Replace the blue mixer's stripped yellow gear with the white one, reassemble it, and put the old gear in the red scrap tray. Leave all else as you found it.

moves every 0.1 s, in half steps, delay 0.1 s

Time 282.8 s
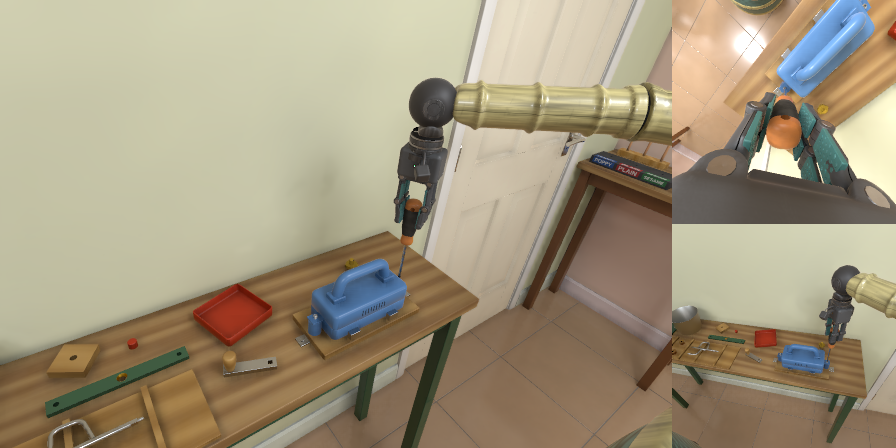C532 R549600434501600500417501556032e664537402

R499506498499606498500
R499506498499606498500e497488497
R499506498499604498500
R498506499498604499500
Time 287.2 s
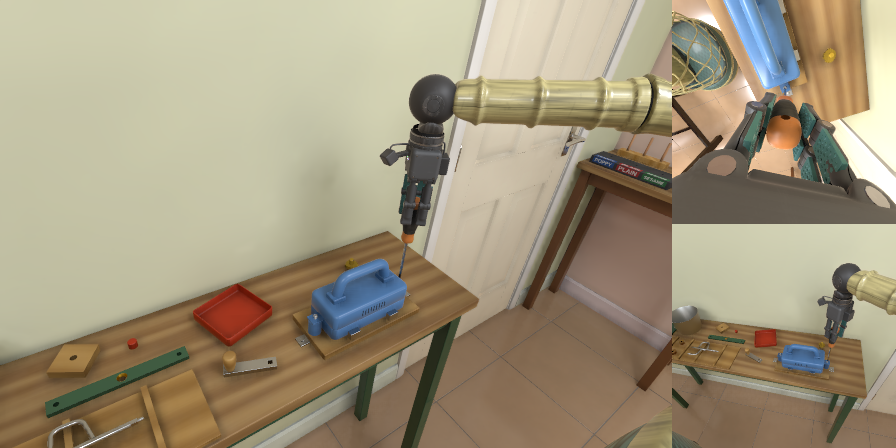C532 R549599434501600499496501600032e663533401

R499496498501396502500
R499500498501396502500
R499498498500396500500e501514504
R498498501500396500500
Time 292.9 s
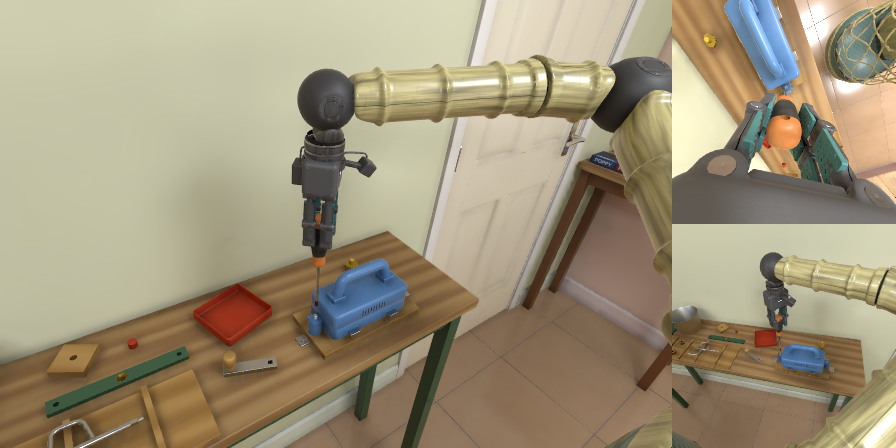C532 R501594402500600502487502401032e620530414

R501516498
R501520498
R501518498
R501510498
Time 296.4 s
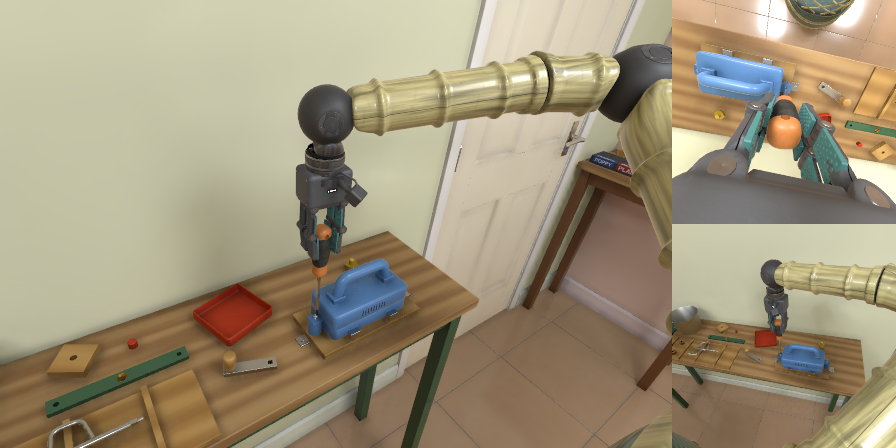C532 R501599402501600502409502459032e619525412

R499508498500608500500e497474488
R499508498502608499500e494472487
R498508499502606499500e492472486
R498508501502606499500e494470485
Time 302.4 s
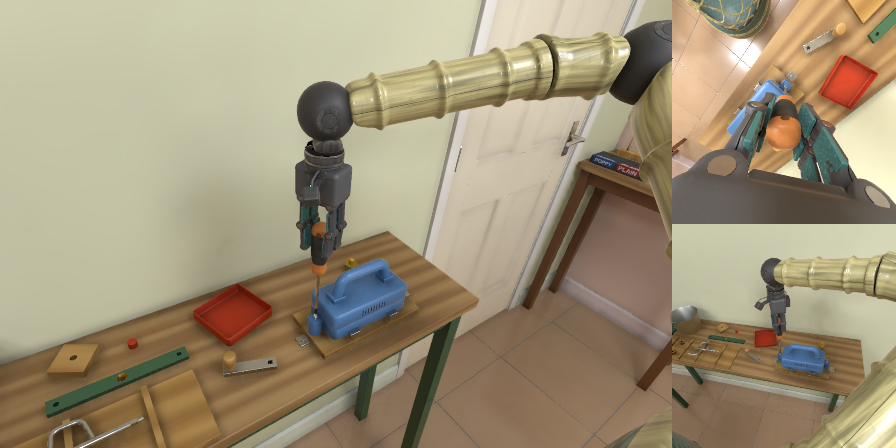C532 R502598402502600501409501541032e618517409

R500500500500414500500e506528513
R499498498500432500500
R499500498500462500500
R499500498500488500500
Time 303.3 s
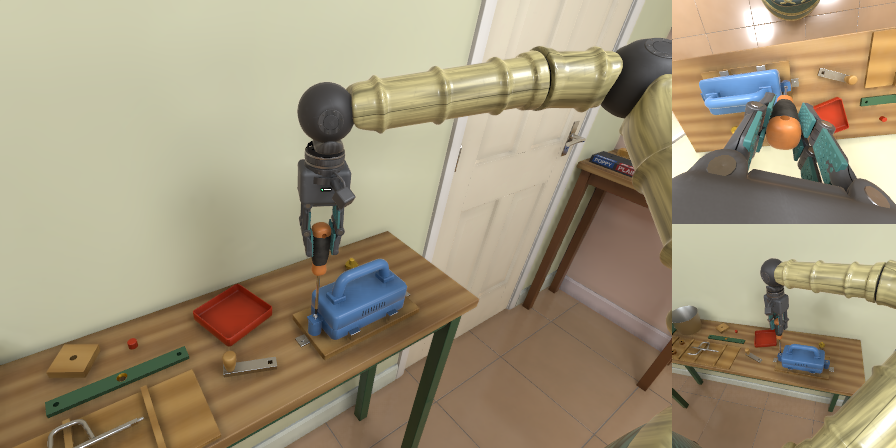C532 R501598402501600502402501482032e619523412

R499508498500504500500
R501506498500526500500
R502506499500552500500e497492497
R500506500499578498500
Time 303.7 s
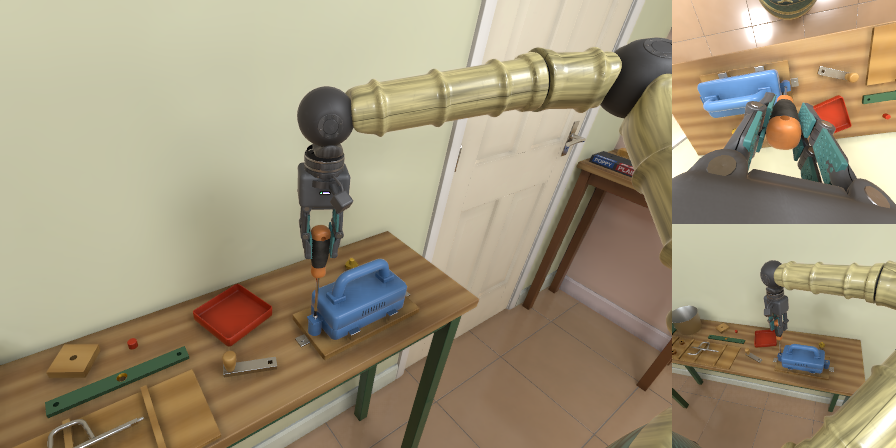C532 R501600402501600502401501490032e619523411

R498506499499596498500e491478490
R499506498499604498500
R499506498500606500500e494472485
R499504498500606500500
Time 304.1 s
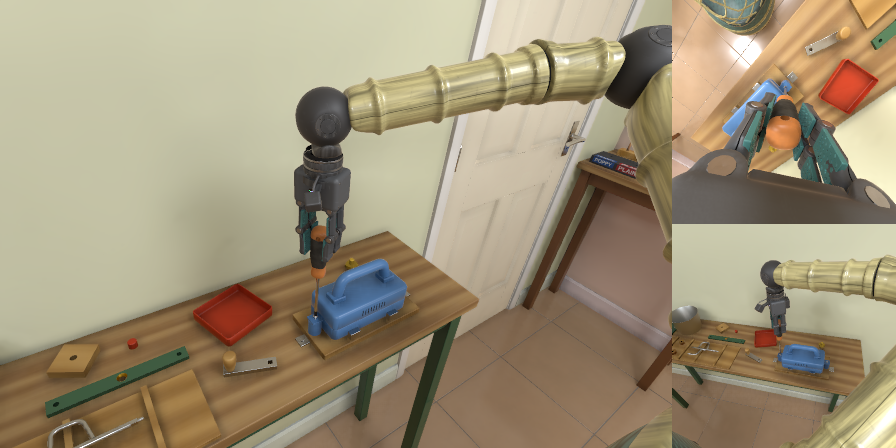C532 R501600402502600501415501553032e617518409

R498504499500606500500e493470483
R498504499500604500500
R498504499500604500500e492468481
R498504499500604500500
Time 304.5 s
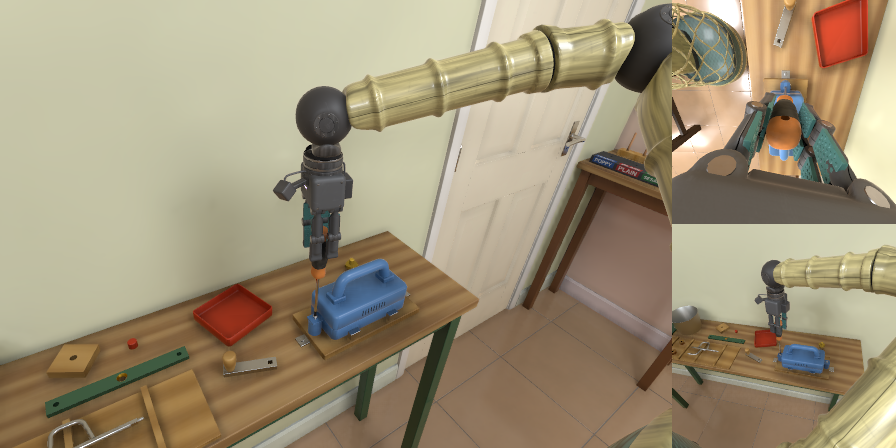C532 R501600402502600499478501597032e616511405

R496504501500604500500e491464478
R496504501500606500500
R498504501500606500500e488460474
R498504501502604501500
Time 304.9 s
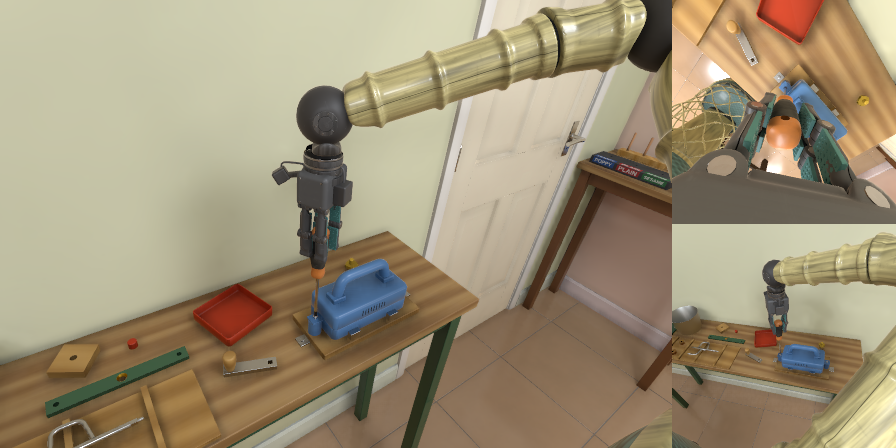C532 R501600402501600497553502585032e613502400

R498504501502604499500e484456467
R496504501502604499500
R498504501502604499500e477450457
R498504501502604499500
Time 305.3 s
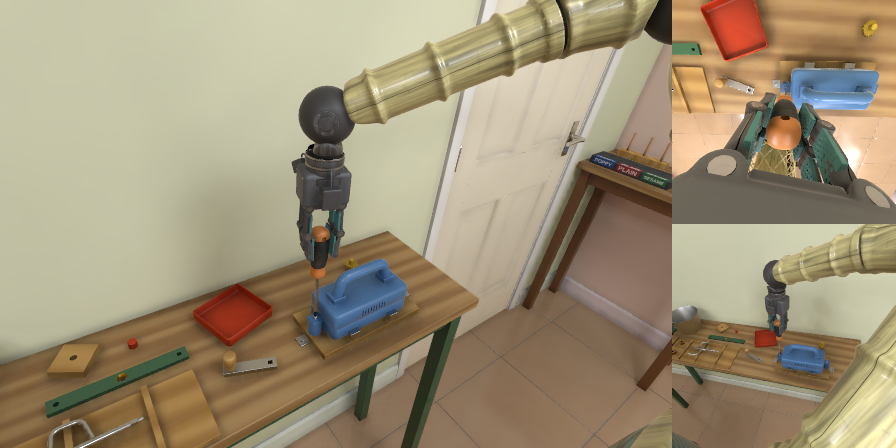C532 R501600402499600497597501523032e610493393

R500504500502604499500e466446449
R498504501502604499500
R498504501502602499500e453444439
R500504500503604497500e447446434
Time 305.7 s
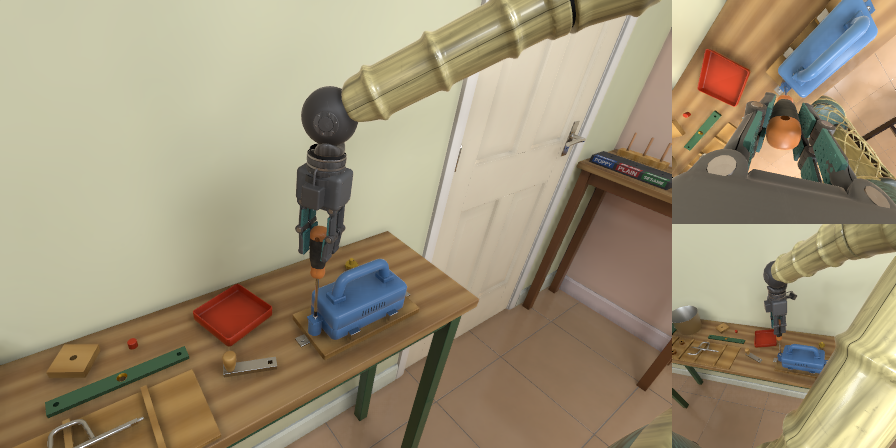C532 R501600402497600498585501448032e604482382

R500504500503602497500
R501504502501586498500e446458437
R500504500501568498500
R502504501501540498500
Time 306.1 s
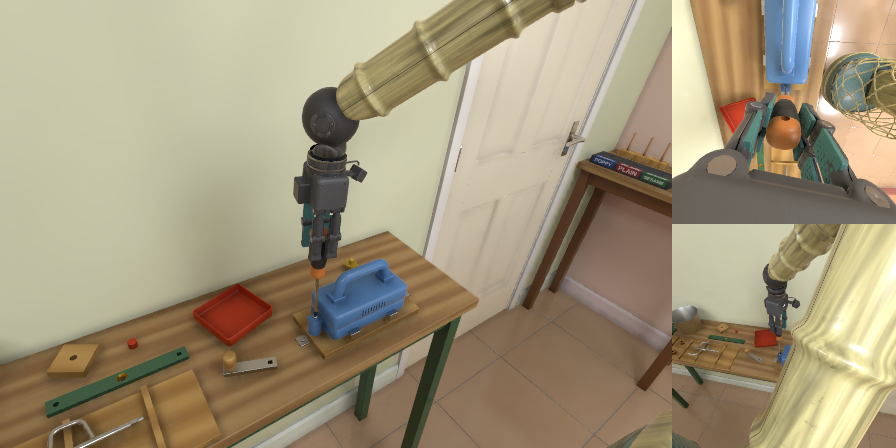C532 R501600402497600500529501404032e594472369

R502504499e486494489
Re494500500
hold
hold
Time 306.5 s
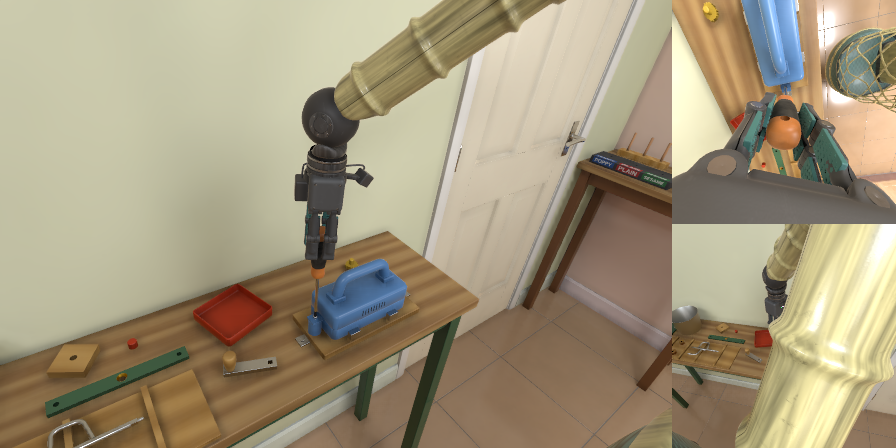C532 R501600402497600501511501401032e591469365

R498496501
R496490499501494498500
R498488499501472498500
R499494496502446499500e534520536
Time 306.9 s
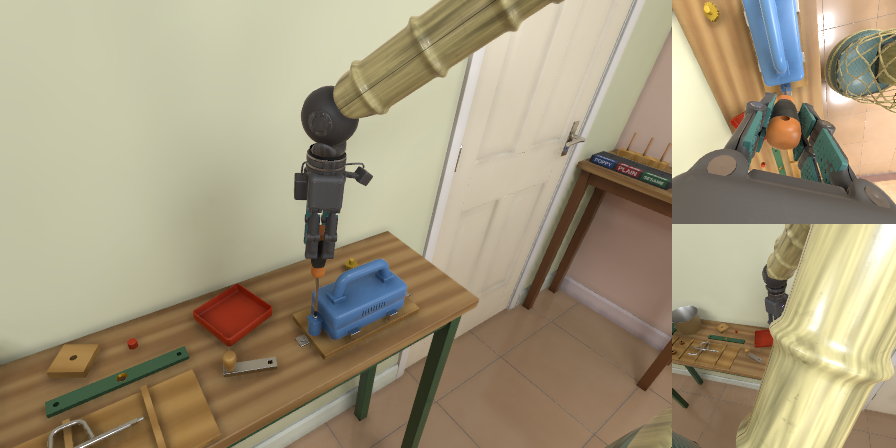C532 R501599402498600501512501401032e591469365

R499498498501420502500
R501500502499404502500e555548567
R500500500498398501500e553554568
R499498496500396500500
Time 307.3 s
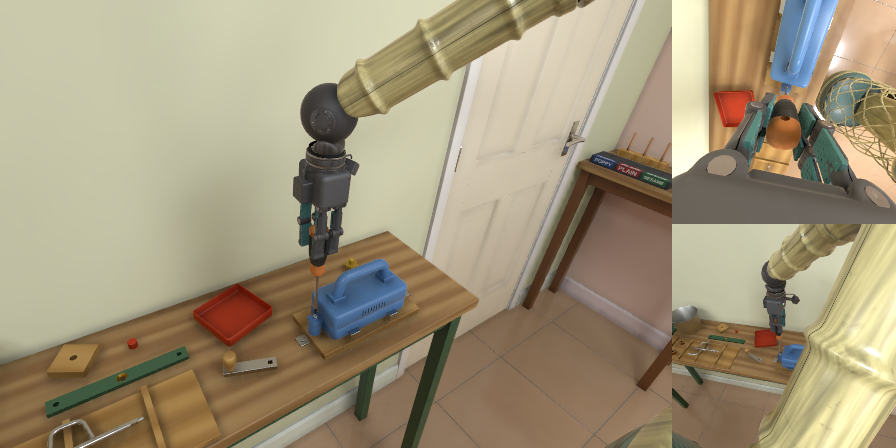C532 R501598402497600500563502422032e599476375

R499498496500396500500e542554558
R501498498500398500500
R502502499500398500500e534556552
R502500499498396501500
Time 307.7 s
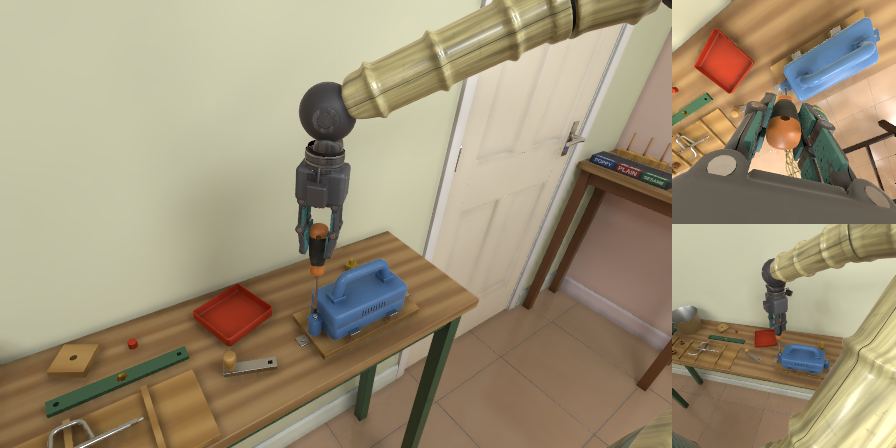C532 R501598401499600499599501489032e608487388

R501500498498396501500e525552543
R501498498501396502500
R500500500501398502500e516546533
R500500500500398500500
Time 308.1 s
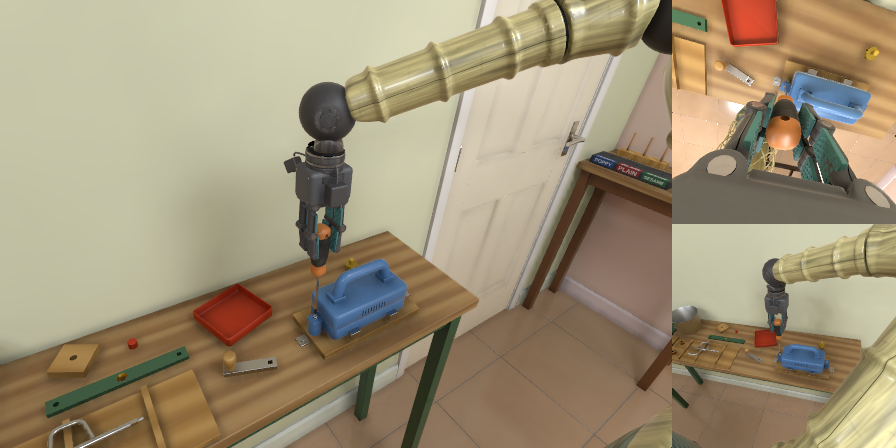C532 R501598401500600498578501562032e614498397

R500500500500398500500e510544528
R502498499500396500500
R502500501500396500500e509540524
R500500500500396500500
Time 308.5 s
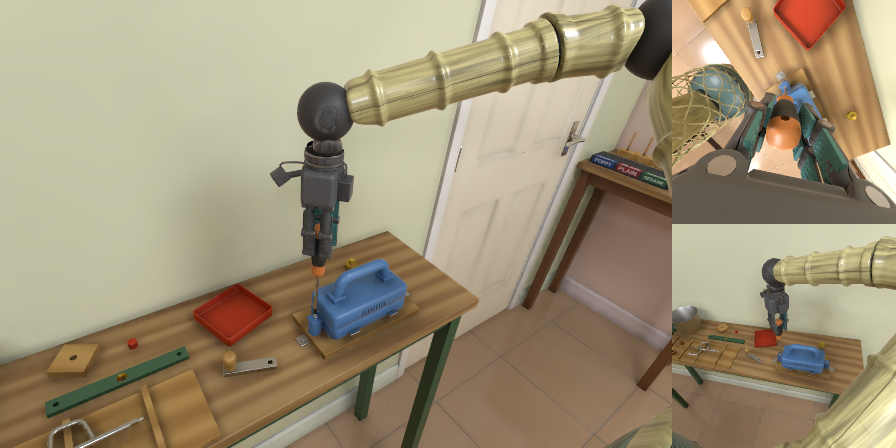C532 R501598402501600499512501599032e616508403

R498500501500396500500e506536521
R498498501501398502500
R500500500501396502500e509534518
R500498500500396500500
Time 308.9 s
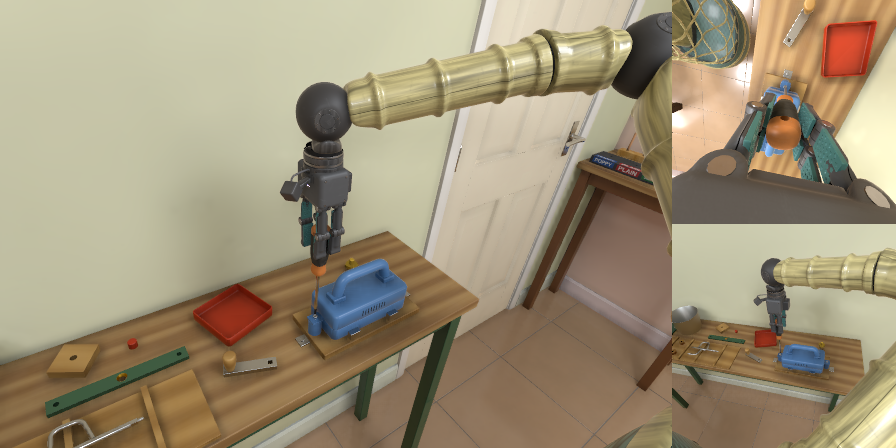C532 R501598402502600500439501579032e618515408

R498500501500398500500e505532515
R498500501500400500500
R499500498500414500500
R498498499500432500500e503520510
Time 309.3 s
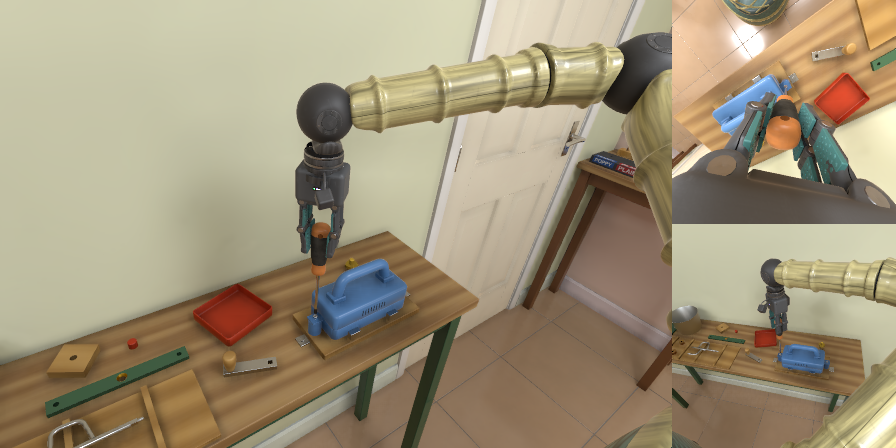C532 R501598402502600502401501514032e619522411

R498498499500462500500
R500500500500486500500
hold
hold
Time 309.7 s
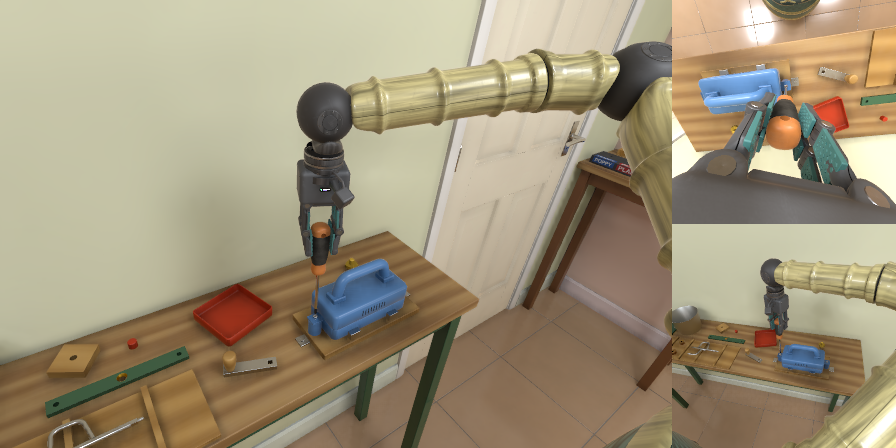C532 R501598402501600502402501481032e619525412

R499502498
R498508499
R499510498
R499508498500504500500
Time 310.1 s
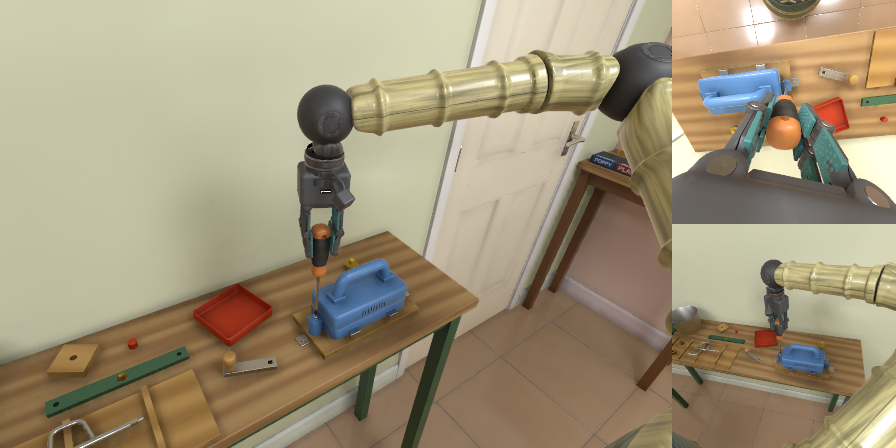C532 R501599402501600502402501481032e619525412

R500506500500526500500
R500506500500554500500e496490495
R499506498500580500500
R499506498500596500500e493476490
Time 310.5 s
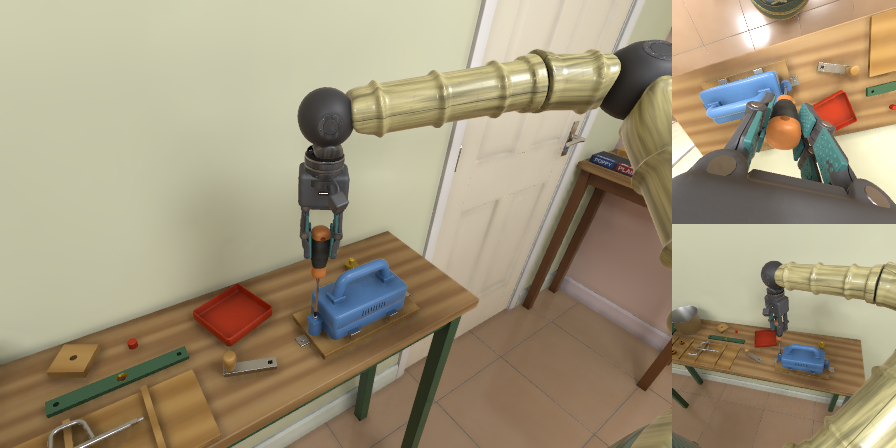C532 R501600402501600502400501501032e619524412

R499506498500602500500
R499506498500604500500e494474487
R497506497500606500500
R498506499500606500500e492472486
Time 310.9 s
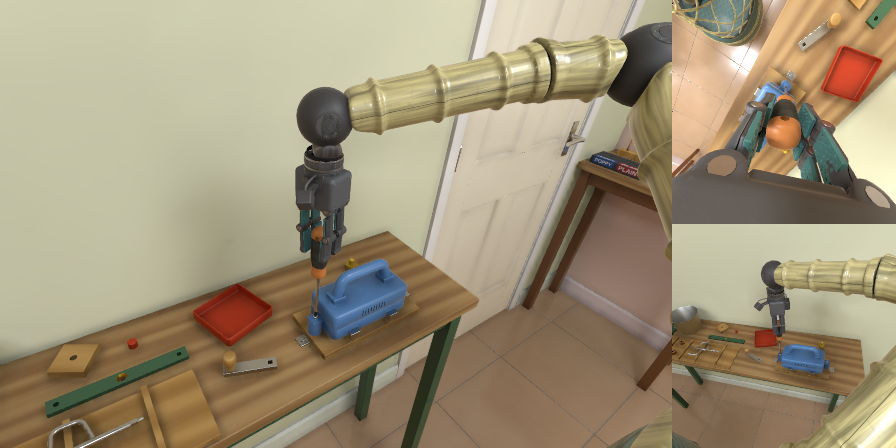C532 R502600402502600501427501568032e617517409

R498506499500606500500
R498506499500604500500e493470483
R498506499500606500500
R496506501500606500500e492466479
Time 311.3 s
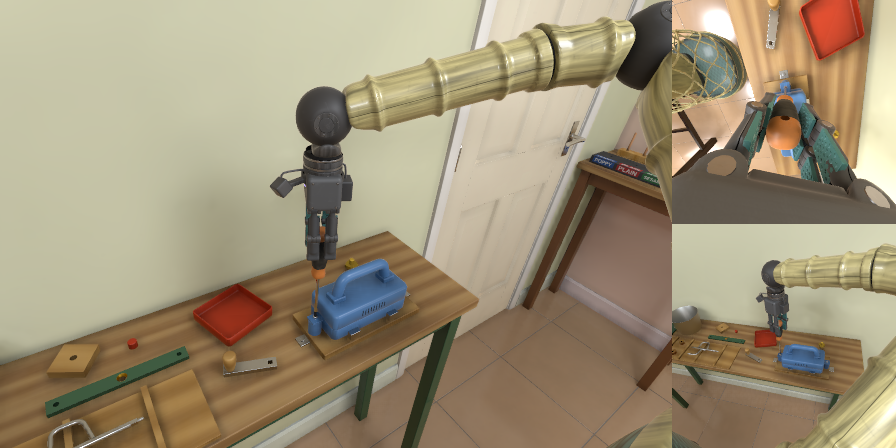C532 R501600402502600499497501600032e616510405

R496506501500606500500
R498506501502604501500e490462474
R498506501502604501500
R498506501502604501500e487458469
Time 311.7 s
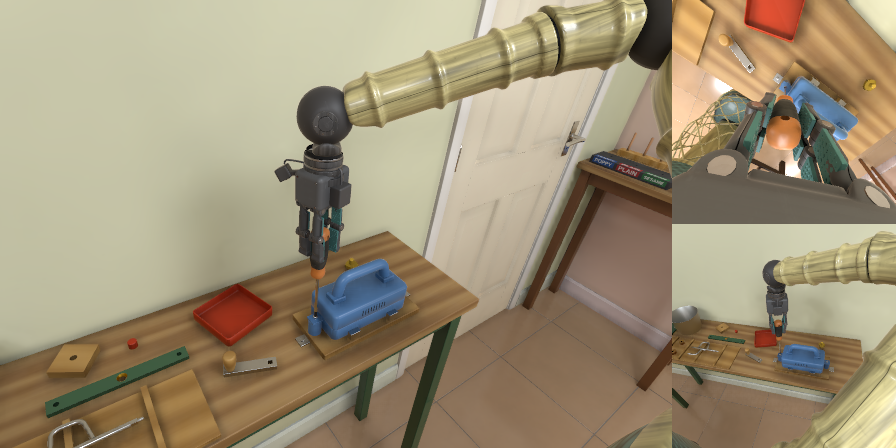C532 R501600402501600498568501573032e613502400

R497506503502606499500
R497506503502606499500e478450461
R498506501502606499500
R498506501502606499500e469444451
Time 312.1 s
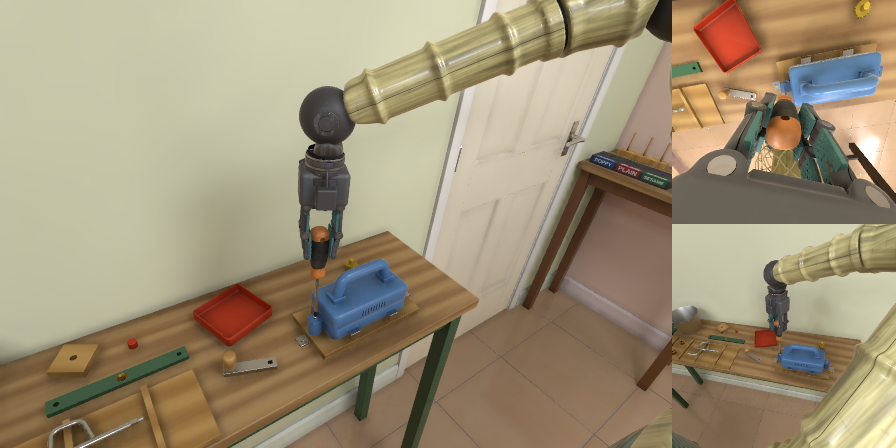C532 R501600402499600497600501504032e610493393

R501506502502604499500
R501506502502604499500e458444442
R500506500503606497500e450446437
R500506500503602497500
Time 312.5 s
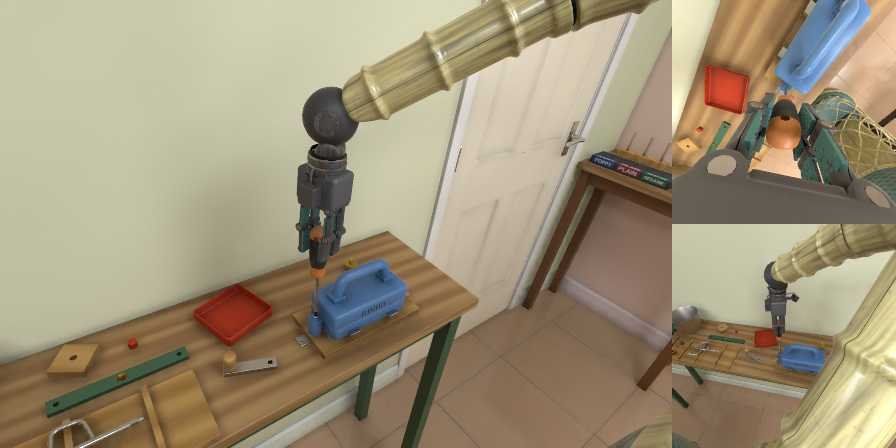C532 R501600402497600498574501433032e603481382

R500506500503588497500e444454437
R500506500501570498500
R501506502501540498500
R502506501501514498500
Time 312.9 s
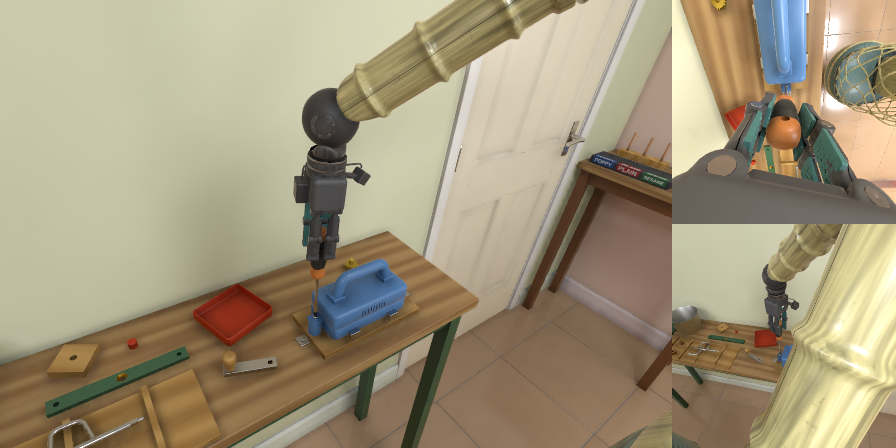C532 R501600402497600501518501402032e594472370

hold
hold
R498498501
R496490501501496498500
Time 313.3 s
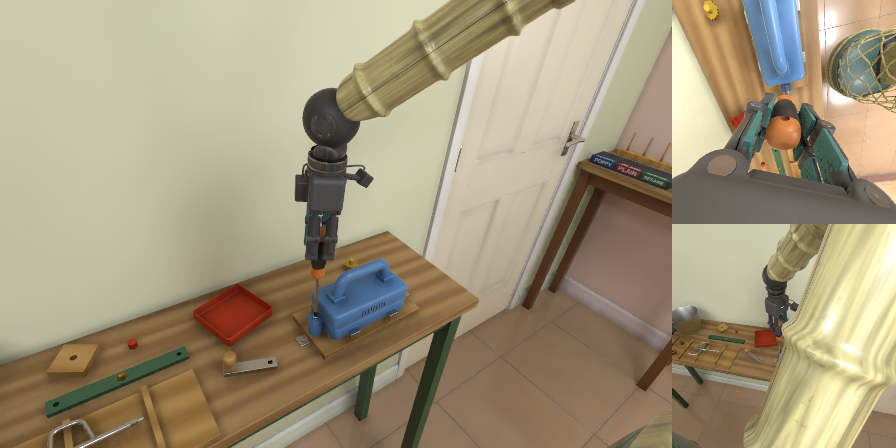C532 R501600402497600501512501401032e593471368

R496488501501474498500
R498492499500446500500e532524537
R499498496500422500500e548540557
R502500499501406502500
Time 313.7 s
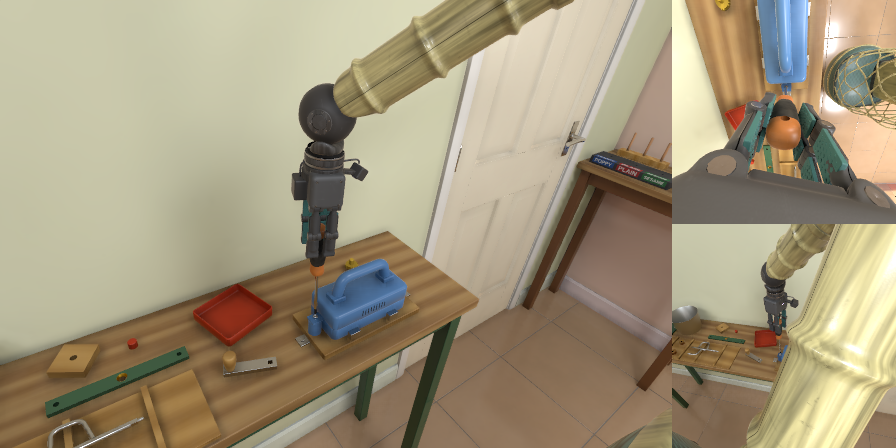C532 R500598402498600501532502405032e595473371

R501500498498398501500e550554564
R501498496498396501500
R501500498500396500500e538556558
R501500498500398500500
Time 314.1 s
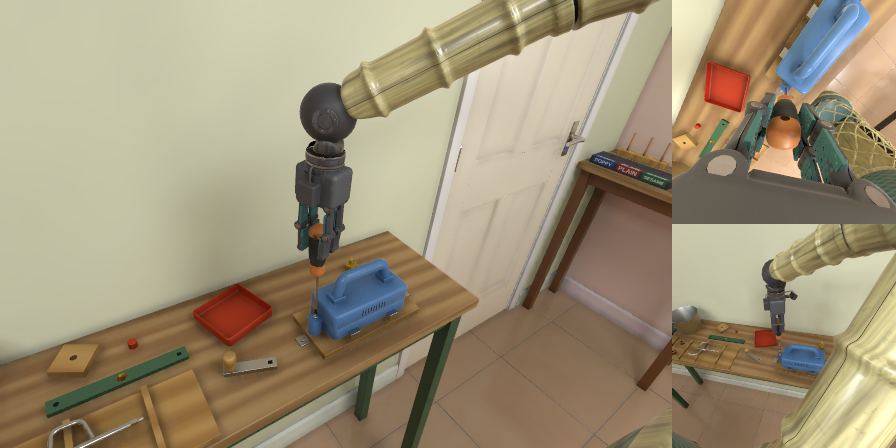C532 R500598401498600499588502452032e606484384

R501500498500398500500e529554548
R501500498500396500500
R502500499500396500500e523552541
R502498499498398501500
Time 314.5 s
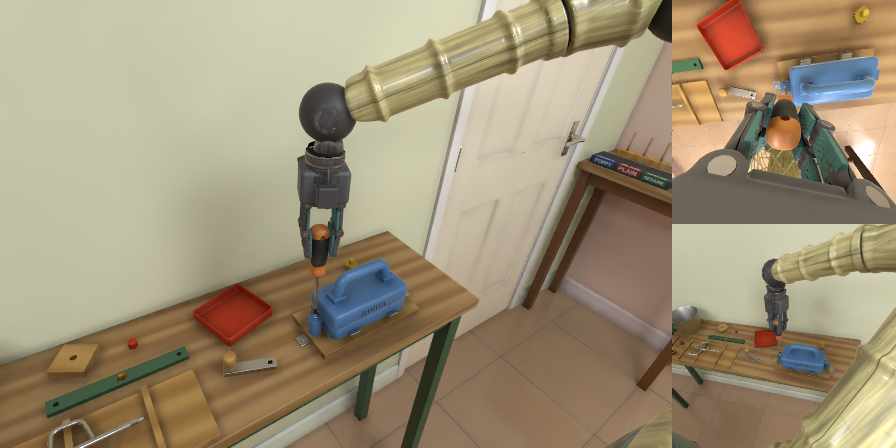C532 R501598401499600498596501528032e612495395

R502500499498398501500e516546533
R502500499501396502500
R501500502501396502500e512542526
R500498500500396500500
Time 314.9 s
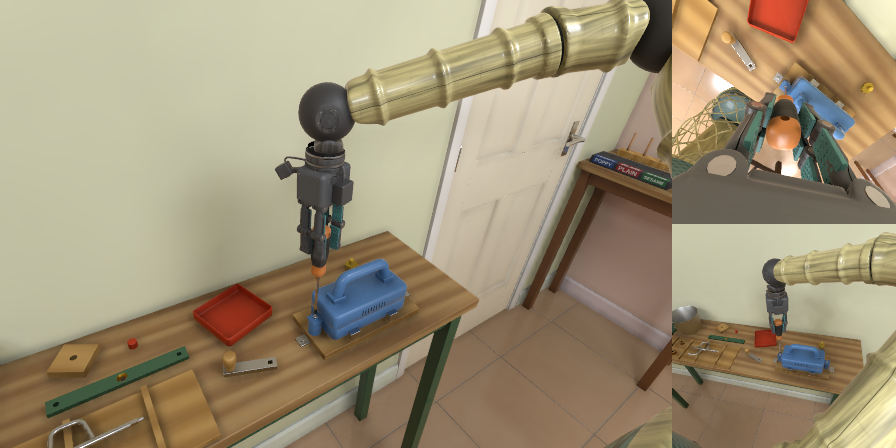C532 R502598401501600498549501587032e616505402

R501500502500396500500e507538523
R501498502500396500500
R500500500500396500500e508534519
R500500500501398502500
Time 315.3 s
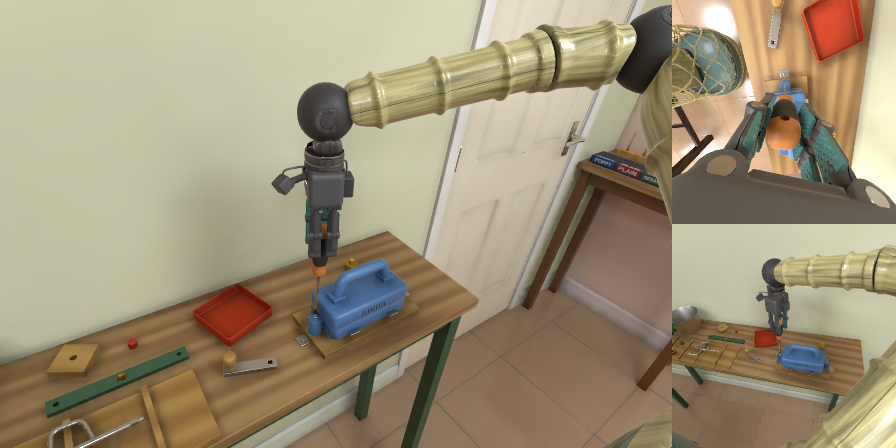C532 R502598402502600499473502596032e617513406

R498500501501398502500e507534517
R498498501500396500500
R498500501500396500500e505532515
R498500501500400500500
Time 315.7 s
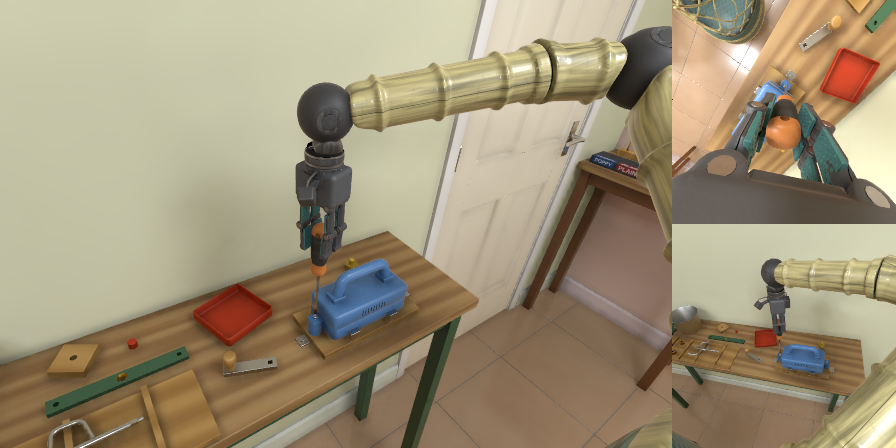C532 R502598402502600501413501550032e618520410

R498500501500414500500e505524511
R498498499501432502500
R498498499501460502500
hold
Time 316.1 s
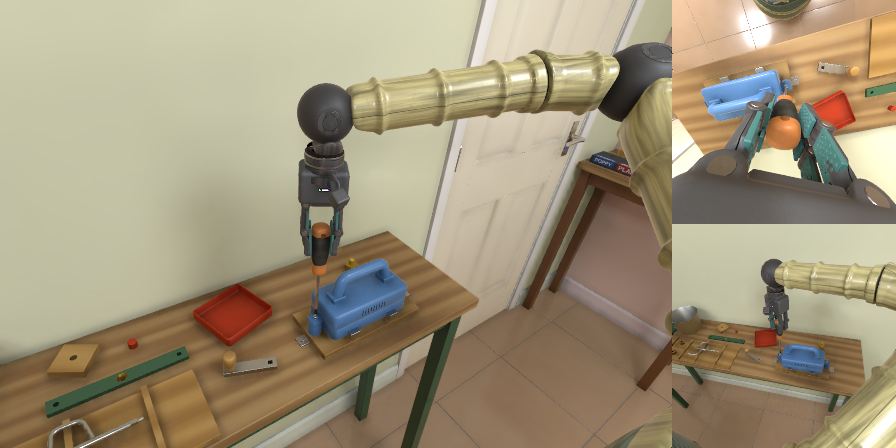C532 R501598403501600502401501487032e619525412

hold
hold
R499504498
R499508498
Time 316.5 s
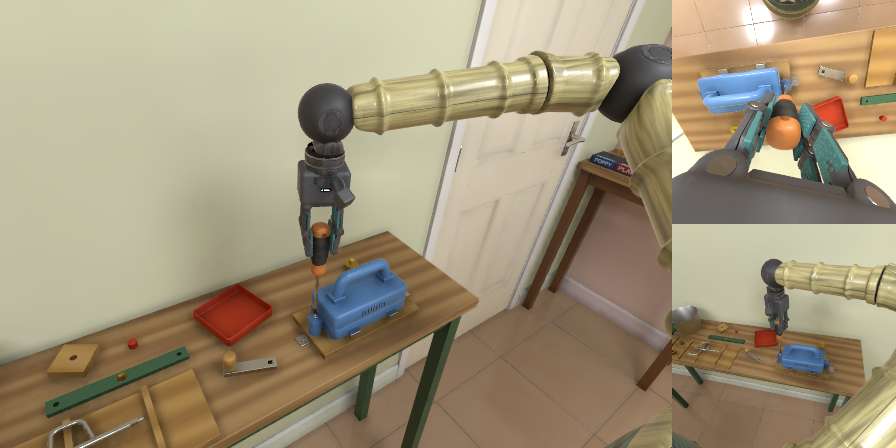C532 R501599403500600502402501481032e620525412

R499510498
R500508500500504500500
R500506500500526500500e498500501
R502506499500554500500
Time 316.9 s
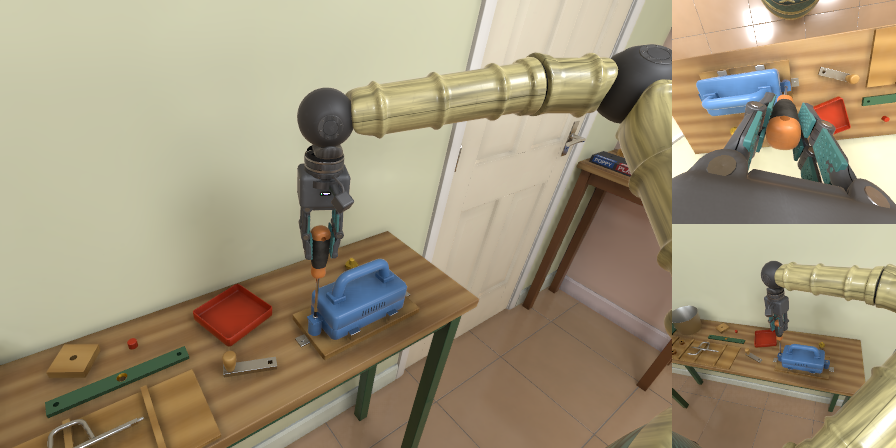C532 R501600402501600502401501485032e619526413

R501506498500580500500e496484493
R501506496500596500500
R499506496500602500500e492474488
R497506497499604498500
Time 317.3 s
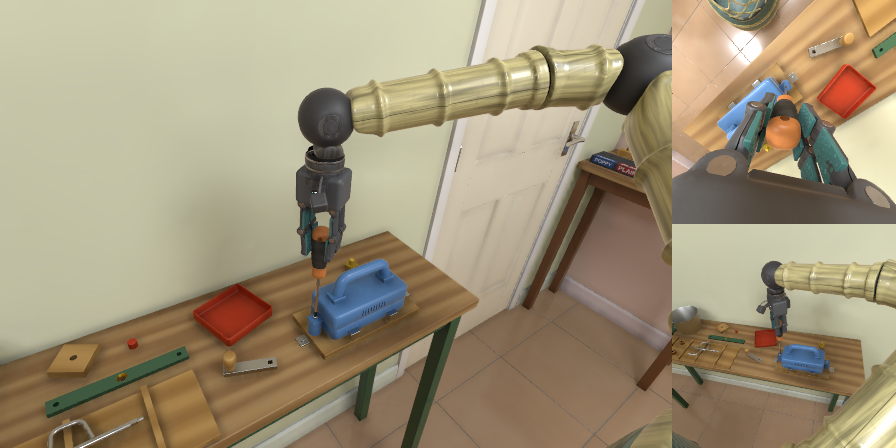C532 R502600402501600501411501545032e619522411

R498506499500606500500e492474488
R498506499500606500500
R498506499501604502500e495472485
R498506499501606502500
